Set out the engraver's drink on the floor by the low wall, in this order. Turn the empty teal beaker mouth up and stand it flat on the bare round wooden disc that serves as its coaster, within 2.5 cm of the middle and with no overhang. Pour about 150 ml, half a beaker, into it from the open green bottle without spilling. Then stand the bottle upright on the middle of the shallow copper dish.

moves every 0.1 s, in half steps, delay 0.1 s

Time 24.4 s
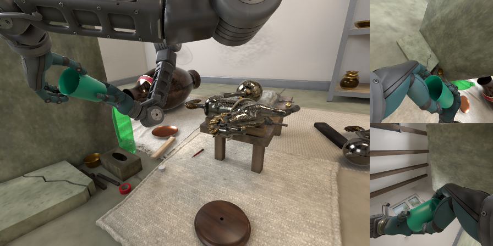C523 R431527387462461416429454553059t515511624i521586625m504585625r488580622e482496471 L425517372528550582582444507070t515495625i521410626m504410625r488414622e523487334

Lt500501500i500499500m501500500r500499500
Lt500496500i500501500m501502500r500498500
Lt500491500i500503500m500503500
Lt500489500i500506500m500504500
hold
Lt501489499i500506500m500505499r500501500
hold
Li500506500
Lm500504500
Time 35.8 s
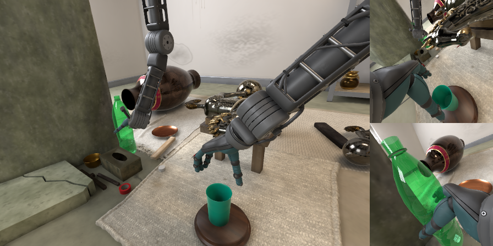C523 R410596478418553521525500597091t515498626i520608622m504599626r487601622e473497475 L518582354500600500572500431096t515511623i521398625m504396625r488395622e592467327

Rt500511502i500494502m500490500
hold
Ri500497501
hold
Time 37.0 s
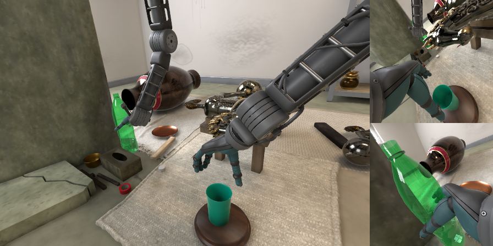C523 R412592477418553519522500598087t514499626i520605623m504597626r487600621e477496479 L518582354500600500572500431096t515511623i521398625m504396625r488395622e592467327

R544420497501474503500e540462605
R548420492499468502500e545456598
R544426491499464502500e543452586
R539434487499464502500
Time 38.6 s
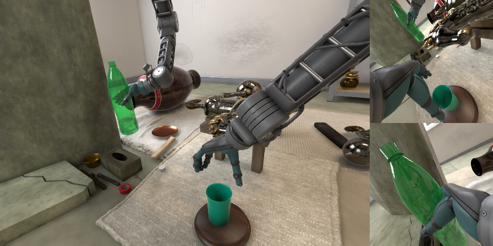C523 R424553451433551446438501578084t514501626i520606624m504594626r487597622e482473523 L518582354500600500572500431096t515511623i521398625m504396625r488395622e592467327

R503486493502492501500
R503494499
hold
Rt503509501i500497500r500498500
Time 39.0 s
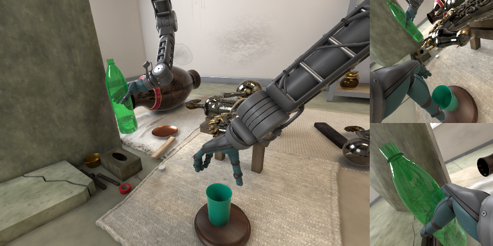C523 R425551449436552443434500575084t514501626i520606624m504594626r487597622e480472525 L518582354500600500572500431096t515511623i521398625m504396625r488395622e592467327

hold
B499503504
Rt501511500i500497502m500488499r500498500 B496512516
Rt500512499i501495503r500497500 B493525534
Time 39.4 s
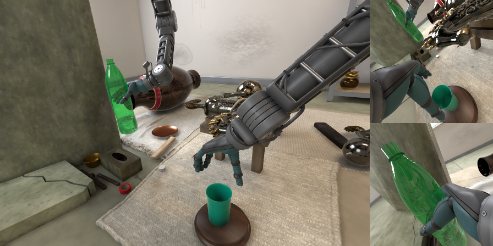C523 R425551448436552443434500575082t516502626i520604624m504595626r487596622e480472524 L519582354500600500573500432096t515511623i521398625m504396625r488395622e592467327

B490539551
R516502487499500497500m501491499 B488549564
R513502488t502514501i499495502m501495500r501498500 B489555570
B492555571
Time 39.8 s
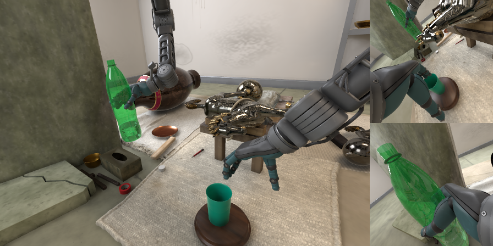C523 R436551424445552434423501564081t514501624i521604625m504590626r487594622e479472511 L542582345500600500582500443096t515511623i521398625m504396625r488395622e615467329

L497500503502500501500 B495550565
B497541554
B500529538
Rt503515501 B501515520
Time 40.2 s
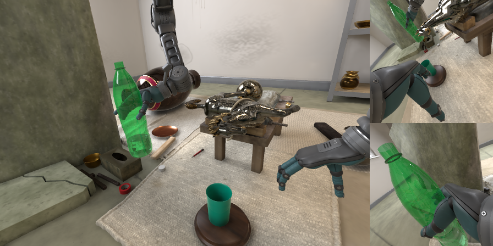C523 R451552395458552426413501550081t514501624i520603625m504590626r488593622e478472488 L570582336500600500591500458096t515511623i521398625m504396625r488395622e646467334

hold
L486502508
hold
hold
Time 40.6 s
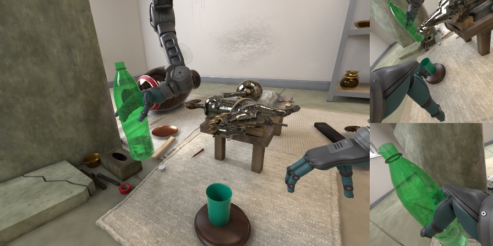C523 R452551393459552425412501548081t514501624i520603625m504590626r488592622e478472483 L572582336500600500592500460096t515511623i521398625m504396625r488395622e651467335

hold
hold
hold
hold
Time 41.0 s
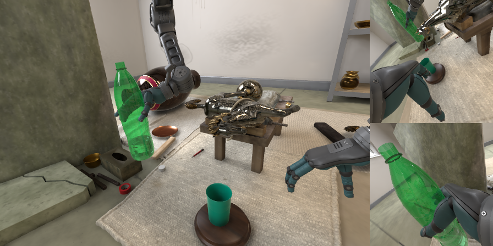C523 R453552393459552425412501548081t514501624i520603625m504590626r488592622e478472483 L573582335500600500592500460096t515511623i521398625m504396625r488395622e651467335

hold
hold
R505504498500494496500 L499498497
R510510497496486492500 L493498497
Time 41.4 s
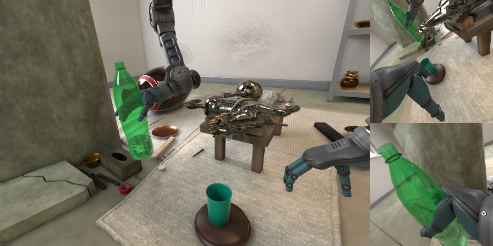C523 R452551393459552425412501548081t514501624i520603625m504590626r488592622e478472483 L572582336500600500592500460096t515511623i521398625m504396625r488395622e651467335

R512514496494480487500 L485496499
R511518493493476485500t504515501 L480496501
R515522482494474481500 L478496501
R519524473494472476500 L479496499502498501500
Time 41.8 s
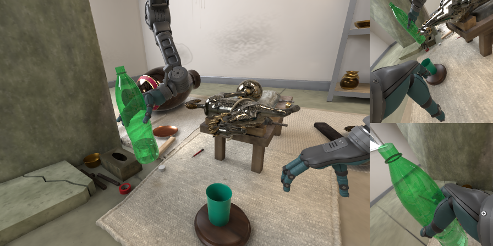C523 R455555391475551418407511535081t515501624i520603625m504590626r488592622e473470484 L570582336500600500592500460096t515511623i521398625m504396625r488395622e650468335

R520526463495470475500 L480496497
R520526458496470475500 L481496495
R520524456496470475500 L477496498
R522524459499468474500 L477496498
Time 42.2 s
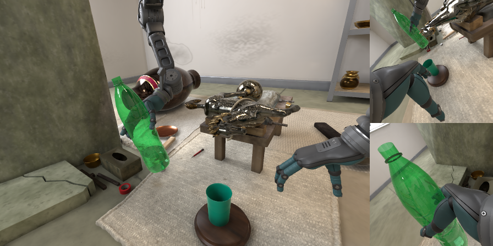C523 R461561384501550414405527515081t515501624i520603625m504590626r488592622e466469482 L566581335500600501592501461096t515511623i521398625m504396625r488395622e649469335

R520524465501468475500 L479494499
R519522466502468477500 L479494499
R519520471502468477500 L479494499501498503500
R520520475503466480500 L479494499
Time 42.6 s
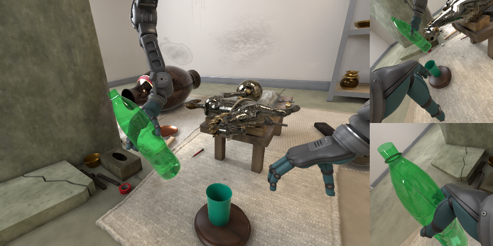C523 R465565377525548416409541497081t515501624i520603625m505590626r488592622e459470478 L562580335500600501592501461096t515511623i521398625m504396625r488395622e647471335

R520522482505466481500 L479494499
R518520485507464481500 L478494501
R518520492506464483500 L478494501500498500500
R517518496508464484500 L478494501
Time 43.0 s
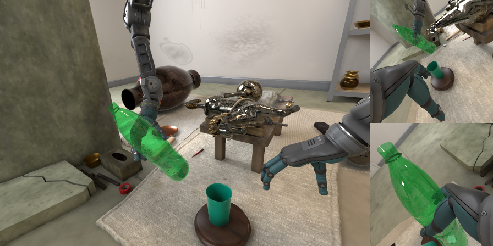C523 R471570373553545428420555475081t514501624i520603625m505590626r488593622e452471474 L557579335499600502592502462096t515511623i521398625m504396625r488395622e646473336

R520520499508466484500 L479494499
R519518501509464486500t505515501i500496501m499495499r499498500 L480492501500498500500
R519520505509464486500 L479492499
R516518508511464489500 L480494501
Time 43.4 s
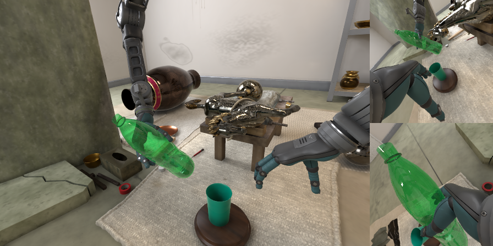C523 R476574373573542446434564460081t514501624i520604625m504590626r488592622e447471468 L553577335499600502593502463096t515511623i521398625m504396625r488395622e644474336

R517520511511464489500t505516501r500500501 L479494499500498500500
R517518511510462491500 L478492501
R521518512512462490500r500498500 L478492501502498501500
R520518514514464492500t505515501r500500499 L481492499
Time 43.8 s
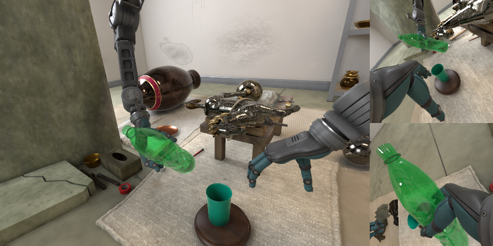C523 R480577376587539469450570449080t515502625i521603625m504590626r487593623e442473461 L549576335499600502593502464096t515511623i521398625m504396625r488395622e643476337

R518520515513464494500 L481494499500498500500
R518520515513462494500m500495500r500499500 L478492501
R519520518513462494500 L478492502500498500500
R521520518515464495500 L479492499
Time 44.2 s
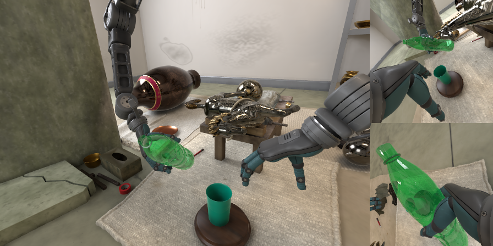C523 R484581380593536495468577445080t515502625i521603625m504590626r487593622e440475453 L545574335499600502594502465096t515511623i521398625m504396625r488395622e641478338

R522520521514464497500 L481494499500498500500
R523520519515464499500 L481494499
R522520521515462499500 L483494500500498500500
R522522521515462499500 L485496499
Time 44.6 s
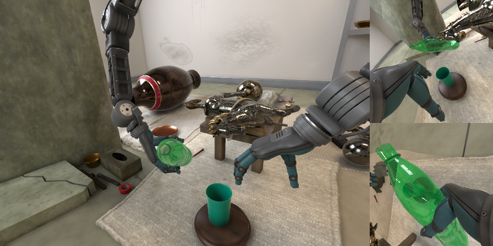C523 R488585385592534519481582445080t515502625i521603625m504591626r487593622e440478445 L541573335499600502594502466096t515511623i521398625m504396625r488395622e639479339

R522522521516464502500 L490498498
R524524522516464504500 L492498499
R524526522518464504500
R524530522518466504500
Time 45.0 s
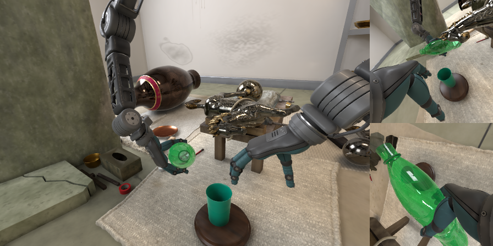C523 R493590391582531548496587451080t515502625i521603625m504591626r487593622e442482435 L539572335499600502594502467096t515511623i521398625m504396625r488395622e638480339

R523530517519468507500
R522532515519470507500
R516530508518476509500
R513528505516484508500
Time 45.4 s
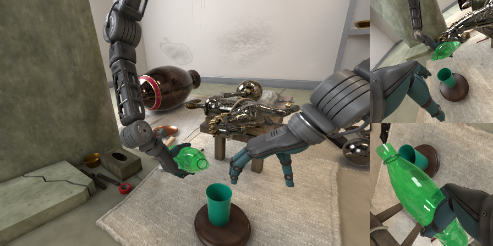C523 R497596395571527566502592461081t515502625i521603625m504591626r487593622e449487423 L539572335499600502594502467096t515511623i521398625m504396625r488395622e637481339

R509522499512490507500
R505518498511494506500
hold
R500502500503498503500
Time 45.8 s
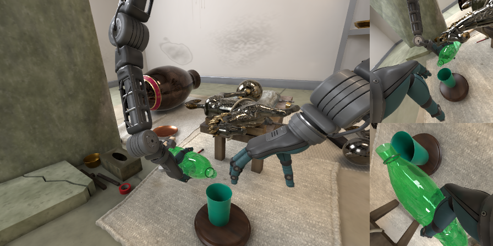C523 R498601395563523574501595469081t515502625i521603625m504591626r487593622e456490415 L539572335499600502594502467096t515511623i521398625m504396625r488395622e637481339

Rt505516501
hold
R498500499
R501500498503500503500
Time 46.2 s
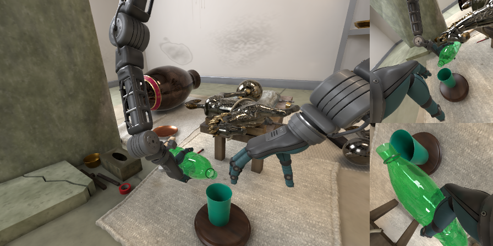C523 R498601396563523574501595469080t515502625i521604625m504591626r487593622e457490414 L539572335499600502594502467096t515511623i521398625m504396625r488395622e637481339

hold
hold
hold
R497496501506500502500
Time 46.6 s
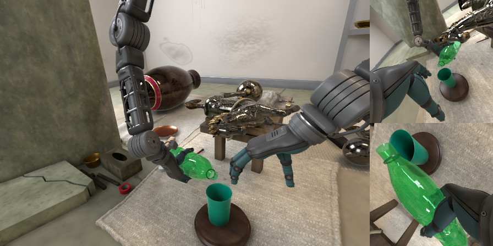C523 R499601395562524574500595470080t515502625i521604625m504591626r487593622e457490414 L539572335499600502594502467096t515511623i521398625m504396625r488395622e637481339

R499494502509500505500
R502492501512502507500
R504490501515502510500
R503488503517500511500
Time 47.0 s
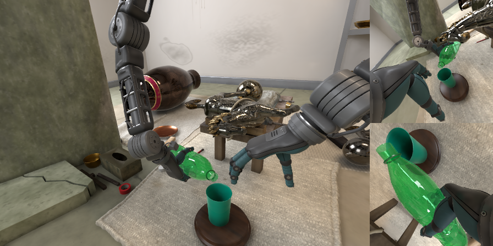C523 R499600395563521575497597475080t515502625i521604625m504591626r487593622e457490413 L539572335499600502594502467096t515511623i521398625m504396625r488395622e637481339

R503488503520500510500
R503490503518500509500
R504490501514500507500
R502492501512500507500
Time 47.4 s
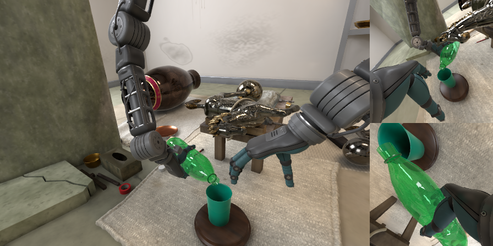C523 R499598396561517577491599486080t516502625i521604625m504591626r487593622e458490411 L539572335499600502594502467096t515511623i521398625m504396625r488395622e637481339

R501494503511500506500
R499492502509500505500t502516501
R500490500507500503500
R500490500506500502500t499517500i500489503m500494499r500498500
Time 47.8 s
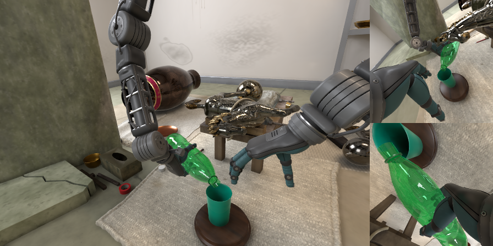C523 R500596397561514578487599493080t517502625i521604625m504591626r487593622e459490409 L539572335499600502594502467096t515511623i521398625m504396625r488395622e637481339

R500490500506500502500
R500492500505500504500
R501492498
R500492500504500501500
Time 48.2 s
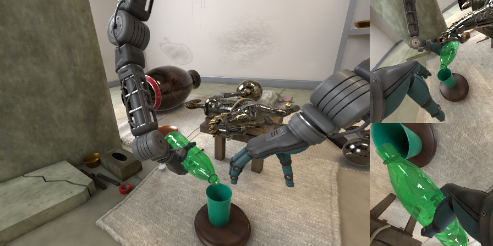C523 R500595397561512578486599496079t514502624i521602626m504590626r487592622e458489409 L539572335499600502594502467096t515511623i521398625m504396625r488395622e637481339

R498494499504500501500
R498496499504500501500
R501496498
R501496498502500501500
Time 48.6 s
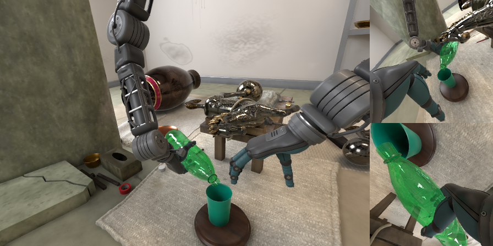C523 R500594397561511579485599498079t514502624i521602626m504590626r487592622e458489409 L539572335499600502594502467096t515511623i521398625m504396625r488395622e637481339

R500498500
hold
hold
hold
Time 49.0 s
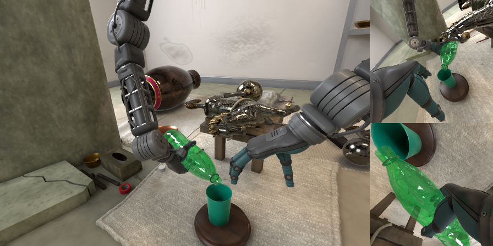C523 R500593396561510579485599498079t514502624i521602626m504590626r487592622e458489408 L539572335499600502594502467096t515511623i521398625m504396625r488395622e637481339

R495496496501500503500
R491494495503498503500
R493494495
hold
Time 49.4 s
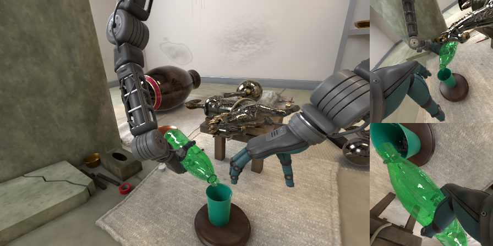C523 R499593396560510579484599499078t514503624i521601626m504590626r487592622e458489408 L539572335499600502594502467096t515511623i521398625m504396625r488395622e637481339

hold
hold
hold
hold
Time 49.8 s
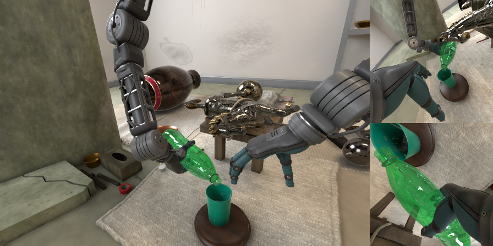C523 R499592396560510579484599500078t514503624i521601626m504590626r487593622e458489408 L539572335499600502594502467096t515511623i521398625m504396625r488395622e637481339

R499498497502502501500
R501496498
hold
hold
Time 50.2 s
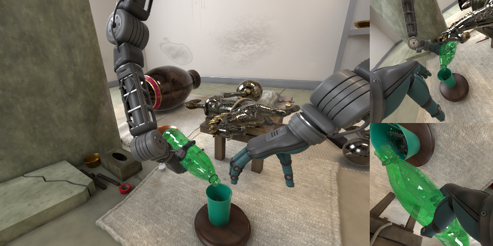C523 R499592396561510579484599500078t515503624i521601626m504590626r487592622e458489408 L539572335499600502594502467096t515511623i521398625m504396625r488395622e637481339

hold
hold
hold
hold
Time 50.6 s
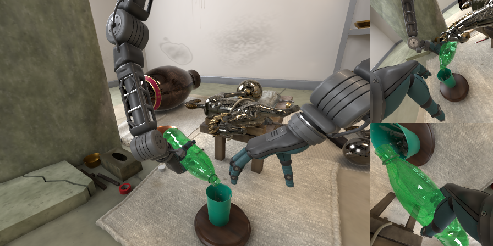C523 R499592396561510579484599500078t515503624i521601626m504590626r487592622e458489408 L539572335499600502594502467096t515511623i521398625m504396625r488395622e637481339

R498498499502500501500
R498496499
R498496499502498501500
hold
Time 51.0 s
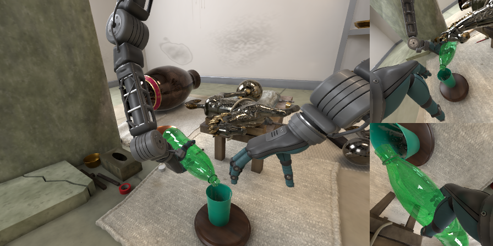C523 R499592396561509579484599501078t515503624i521601626m504590626r487593622e458489408 L539572335499600502594502467096t515511623i521398625m504396625r488395622e637481339

hold
hold
hold
hold
